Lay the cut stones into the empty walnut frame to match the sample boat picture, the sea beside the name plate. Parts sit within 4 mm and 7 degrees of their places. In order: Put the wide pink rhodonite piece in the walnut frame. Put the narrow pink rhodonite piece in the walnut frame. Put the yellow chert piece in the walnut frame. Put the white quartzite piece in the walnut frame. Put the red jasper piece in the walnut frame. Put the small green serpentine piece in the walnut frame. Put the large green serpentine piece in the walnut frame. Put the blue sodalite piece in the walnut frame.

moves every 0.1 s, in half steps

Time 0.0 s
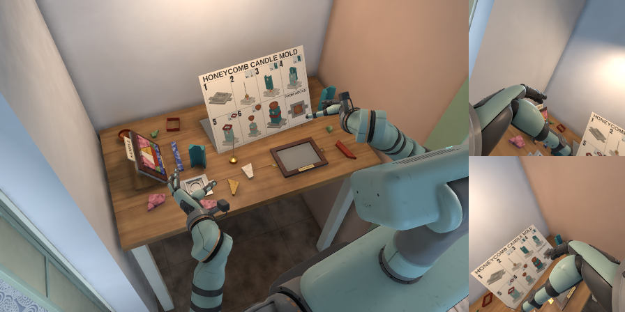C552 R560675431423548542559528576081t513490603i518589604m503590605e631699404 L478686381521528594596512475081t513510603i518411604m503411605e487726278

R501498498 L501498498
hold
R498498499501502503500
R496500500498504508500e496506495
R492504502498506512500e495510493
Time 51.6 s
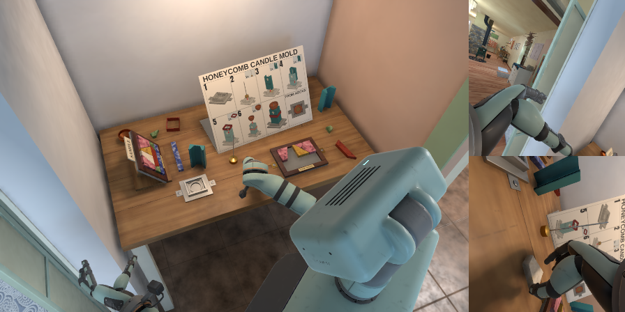C552 R523761440541587526451497587029t513511605i513567606m505537562e580729371 L437686326478528594597512519081t513510603i518411604m503411605e490726238

R502414501499480502500t500498500i500503500
R503416504496468503500t500492500i500509500e524492527
R502428505496456503500t500487500i500514500
R502450505496450503500
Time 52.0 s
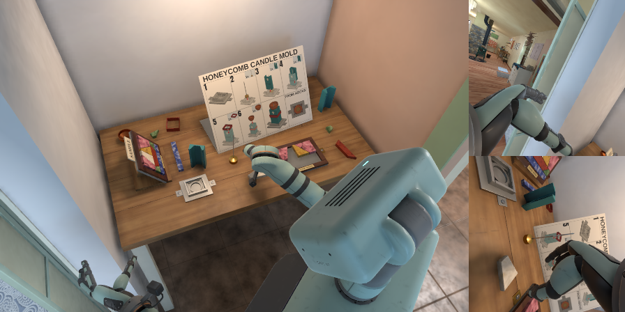C552 R522742441533588534432498573039t513505605i513575606m505537562e585728376 L436686326478528594597512519081t513510603i518411604m503411605e490726238

R501468507496450503500
R501482507497450501500
R502488505497450501500
R502494505499450502500
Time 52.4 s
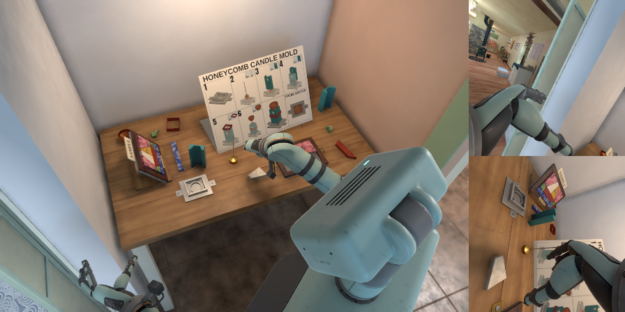C552 R522737443518589542409498542049t513498605i513581606m505537562e597722385 L437686326478528594597512519081t513510603i518411604m503411605e490726238

R502496505500450500500
R503500504500450500500
R503504504502448501500
R503506504503448499500
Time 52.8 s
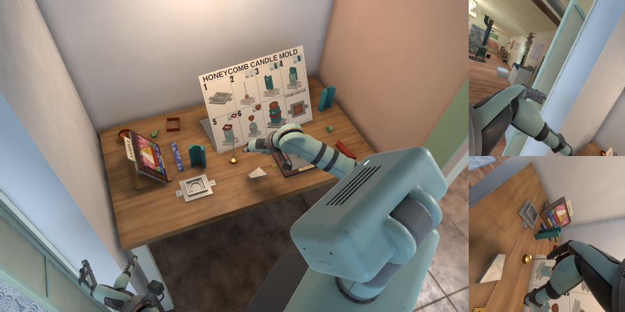C552 R521738444501588547400498505049t513498605i513581606m505537562e608713394 L437686326478528594597512519081t513510603i518411604m503411605e490726238

R501508503503450499500
R502512501504450502500
R502516501504450502500e515470522
R502520501504452502500e505480516
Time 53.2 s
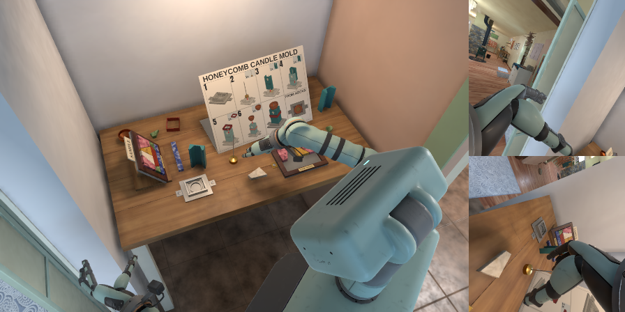C552 R521740444483587546406499467049t513498605i513581606m505537562e613705400 L437686326478528594597512519081t513510603i518411604m503411605e490726238

R501526498504454502500e497488514
R502536496504460502500
R500542496504466502500
R498540495504476502500
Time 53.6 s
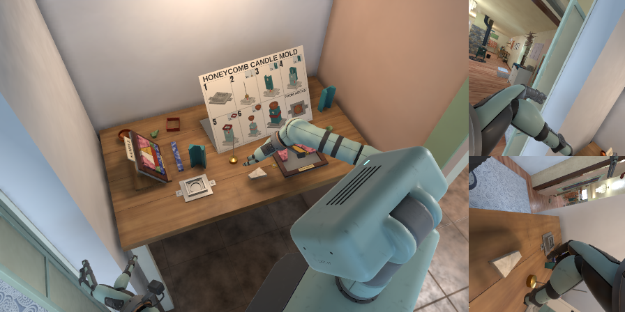C552 R520748444468585541420499440049t513498605i513581606m505537562e612705402 L437686326478528594597512519081t513510603i518411604m503411605e490726238

R498536495502486501500
R500520496
R501504498
hold
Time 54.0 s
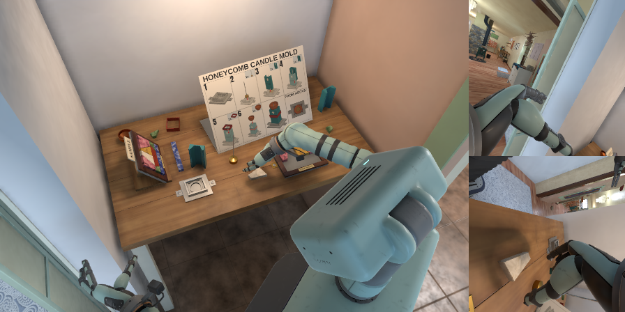C552 R520754443465585539424499435049t513498605i513581606m505537562e610707401 L437686326478528594597512519081t513510603i518411604m503411605e490726238

R501496498
R502498496
R506516489
R511534483
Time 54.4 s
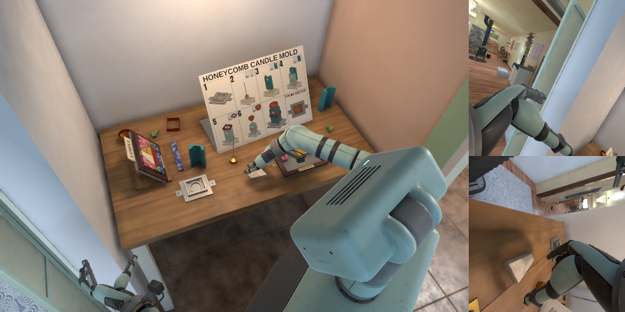C552 R521757442465585540424499435049t513498605i513581606m505537562e610708400 L437686326478528594597512519081t513510603i518411604m503411605e490726238

R510536485
R507530488t500502500i500498500
R504524493t500503500i500497500
R502516496t500508501i500493501m500500498
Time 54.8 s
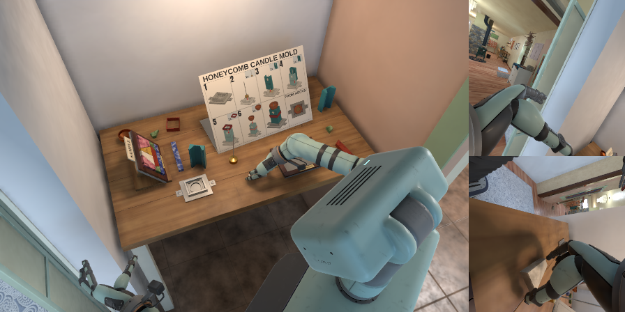C552 R522764440465585540424499435046t513500605i513579606m505537562e610711396 L437686326478528594597512519081t513510603i518411604m503411605e490726238

R501506498t500501500i500499500m500499500
R499500497t500505500i500495500m500500499
Rt500497499i500502499m500500501
Rt500502500i500498500
Rt500499500
Rt500504500i500496500
hold
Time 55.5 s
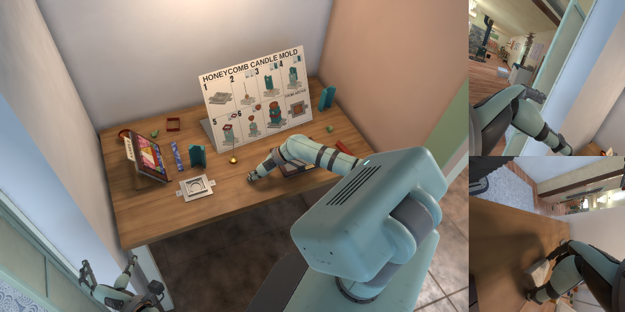C552 R522765440465585540424499435039t513504605i513574606m505537562e609711396 L437686326478528594597512519081t513510603i518411604m503411605e490726238

hold
Rt500503500i500496500
Rt500503500i500496500
Rt500498500i499500500
Rt500503500i500496500
Rt500509500i500491500m500500497
Rt500514499i501486499
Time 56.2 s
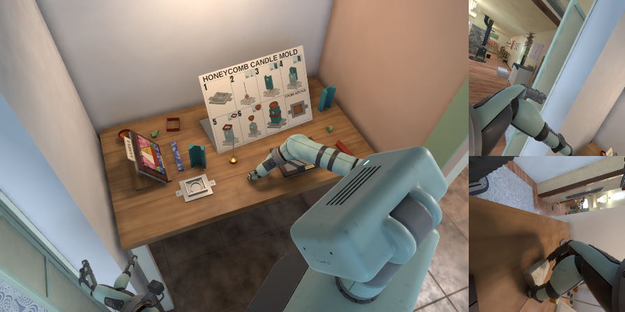C552 R522765440465585540424499435035t513506605i513570606m505537562e609711396 L437686326478528594597512519081t513510603i518411604m503411605e490726238

hold
Rt500514499i501486498m500500497
hold
Rm500500497
Rm500500497
hold
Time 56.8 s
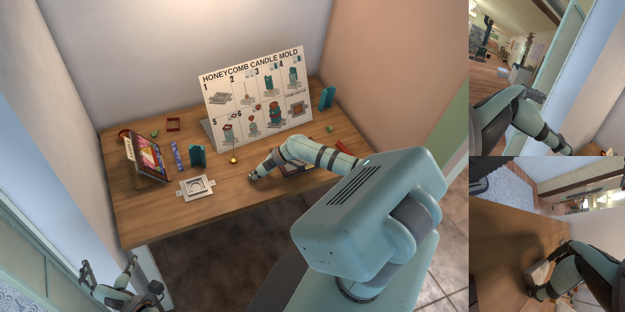C552 R522765440465585540424499435034t513507605i512569605m505537556e609711396 L437686326478528594597512519081t513510603i518411604m503411605e490726238

R501482498
R500458500500502500500t501514499m500500498
R500432504500504500500
R499412511499508497500
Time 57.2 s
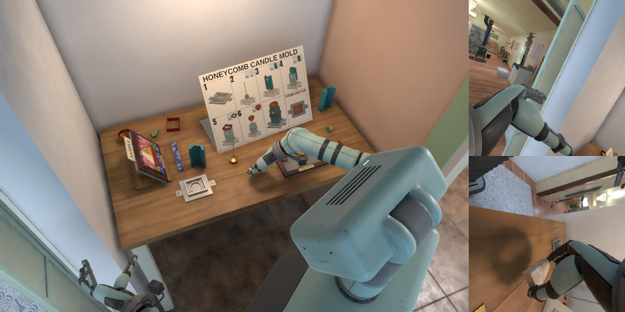C552 R522754441466585541422499437034t513507605i512569605m505537554e612708398 L437686326478528594597512519081t513510603i518411604m503411605e490726238

R500398516499516493500e520454534
R501388523500526491500m500501499
R505390528499536486500
R511406526496544482500
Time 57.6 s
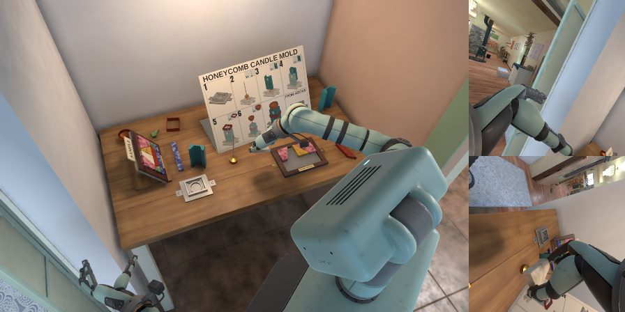C552 R524732447484588546410507456034t513507605i512569605m505538553e616695407 L437686326478528594597512519081t513510603i518411604m503411605e490726238

R516426525495548484500e499444536
R520444522495550484500e496454528
R523456520494552485500e495456525
R530468516493552487500e497462519
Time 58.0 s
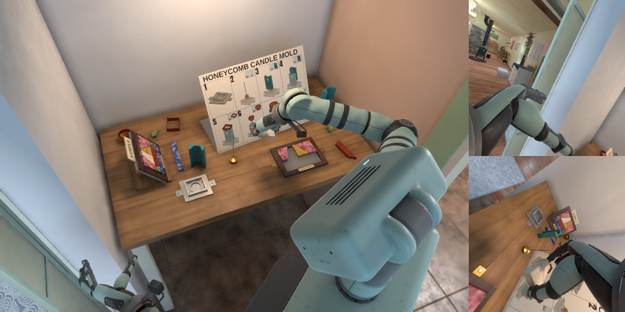C552 R529721452512590543402517492034t513507605i512569605m505538553e615684414 L437686326478528594597512519081t513510603i518411604m503411605e490726238

R532476513493552492500
R534482512494552494500
R538488510496552495500
R540494506498552499500
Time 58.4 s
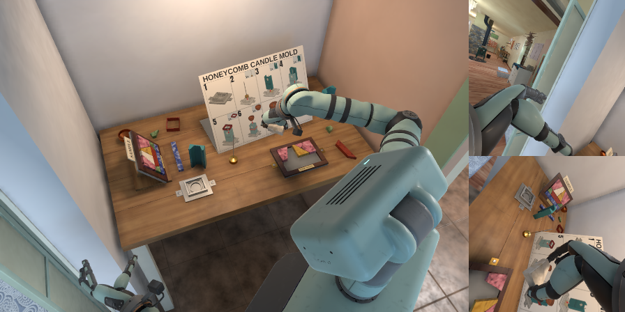C552 R537718455529590532406521525034t513507605i512569605m505538553e616677416 L437686326478528594597512519081t513510603i518411604m503411605e490726238

R543498505504554502500
R544504504505554503500e516500491
R542512503510552503500e516510488
R543522501513550505500e513518484
